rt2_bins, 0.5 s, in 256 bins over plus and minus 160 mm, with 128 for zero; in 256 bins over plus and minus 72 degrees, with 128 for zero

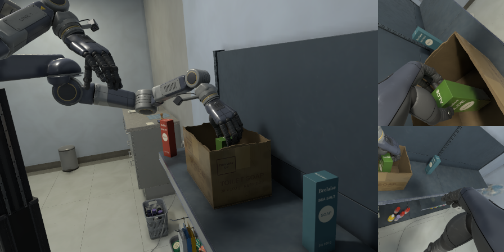R 424 67 398, 0 0 -100, 100 0 0, 96, tips 15 -12 123, 21 106 124, 4 106 125, -13 107 122, -28 104 102. L 662 334 173, 16 18 -97, -77 64 0, 43, tips 16 -15 125, 21 -74 126, 5 -74 125, -12 -73 122, -28 -70 110. Camera 984 -444 444, -49 84 -24, 87 49 -9

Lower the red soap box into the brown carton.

0 128 128 128 128 128 128 0 128 128 128 128 128 128 128 128 128 128 128 128 128 128 128 78 158 183 134 129 161 62 127 137 128 128 116 128 128 116 128 128 115 128 128 112 127
